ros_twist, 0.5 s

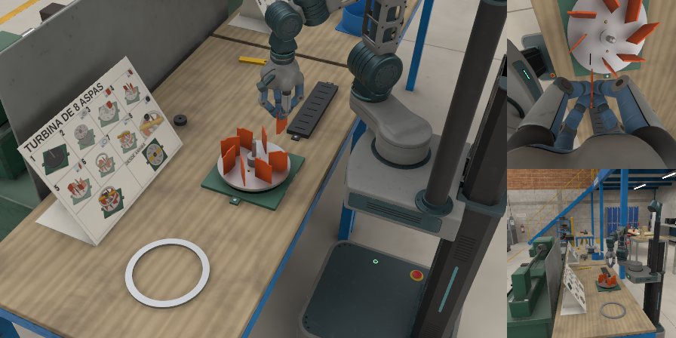R 370 94 185, 0 -1 -100, 61 -79 1, 3, tips 0 -10 158, 12 0 157, 0 12 157, -11 0 157. Base. Camera -61 1186 1070, 31 -66 -68, -91 -42 -1

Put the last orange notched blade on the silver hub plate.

twist: {linear: {x: 0.000, y: 0.027, z: -0.132}, angular: {x: 0.01, y: -0.01, z: -0.03}}
gripper: {position: 0.000}
thumb: {thumb_x: 0.000, thumb_y: 0.000, thumb_z: 0.000}
index: {index_x: 0.000, index_y: 0.000, index_z: 0.000}
middle: {middle_x: 0.000, middle_y: 0.000, middle_z: 0.000}
ring: {ring_x: 0.000, ring_y: 0.000, ring_z: 0.000}
cmd_vel: {linear: {x: 0.000, y: 0.000}, angular: {z: 0.000}}
